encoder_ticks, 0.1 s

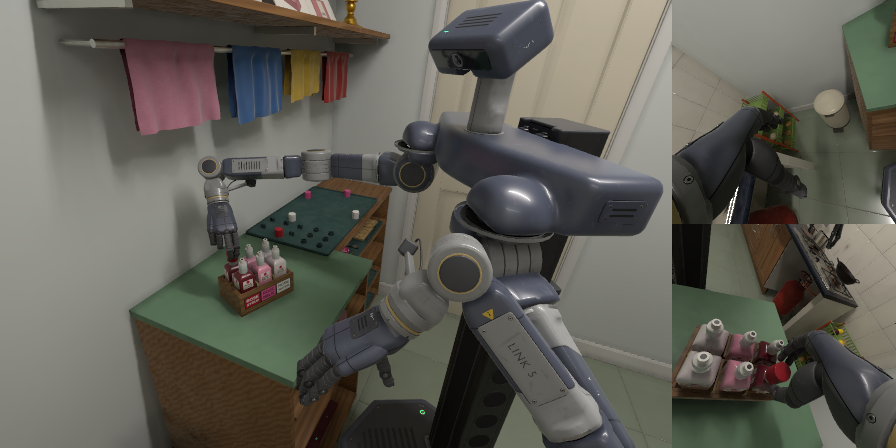R joints 26 83 -82 30 116 -99 -106, 583 -220 165, 0 1 -100, -36 93 1, 39, tips 15 20 124, 24 74 126, 6 74 125, -10 40 66, -22 39 60. L joints 101 62 -55 144 78 -101 27, 294 293 264, 0 0 -100, -100 0 0, 96, tips 15 12 123, 21 -106 124, 4 -106 125, -13 -107 122, -28 -104 102. Torso joints 583. Base. Camera 343 619 678, -6 -89 -45, -100 5 4
2347,2989,1110,2387,3365,925,841,39,15,20,124,24,74,126,6,74,125,-10,40,66,-22,39,60,3199,2749,1420,3689,2934,897,2359,96,15,12,123,21,-106,124,4,-106,125,-13,-107,122,-28,-104,102,583,0,0,2048

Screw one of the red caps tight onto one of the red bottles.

2331,2995,1106,2363,3359,904,806,39,15,20,124,24,74,125,6,75,125,-10,40,66,-21,39,59,3199,2750,1423,3690,2937,896,2361,96,15,12,123,21,-106,124,4,-106,125,-13,-107,122,-28,-104,102,583,0,0,2048
